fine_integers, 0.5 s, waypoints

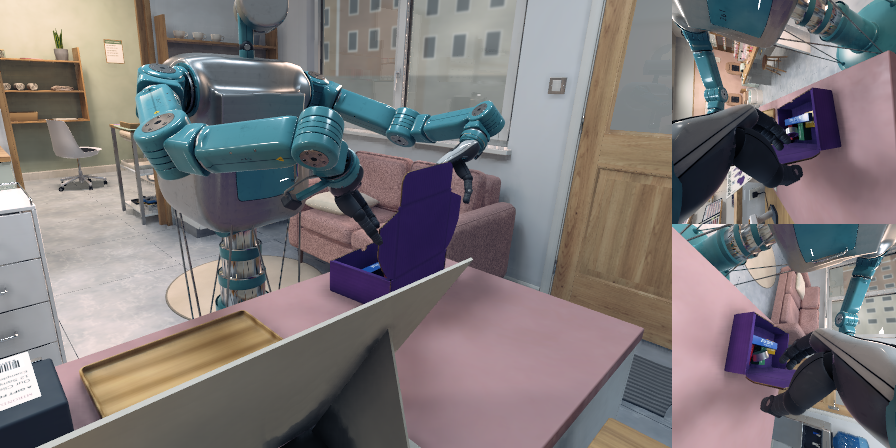R 595 -155 981, 42 39 -82, -71 70 -3, 58, tips 15 10 125, 21 83 126, 4 83 125. L 591 175 978, 44 -37 -82, 69 73 4, 36, tips 15 -21 124, 21 -73 125, 4 -73 125. Base. Camera 1012 -741 1223, -62 72 -31, 76 65 2
59541,-15516,98092,-9922,23498,2802,5810,1505,988,12464,2115,8317,12583,421,8280,12523,59129,17495,97789,9578,23657,-2495,3624,1486,-2148,12403,2108,-7258,12541,407,-7285,12520,0,0,0

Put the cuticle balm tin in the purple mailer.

56055,-14708,97839,-9321,23728,2602,4044,1506,2074,12465,2115,7354,12583,421,7304,12523,59092,17497,97792,9575,23654,-2498,3646,1506,-2207,12394,2111,-7323,12541,405,-7292,12521,-4,-2,-2
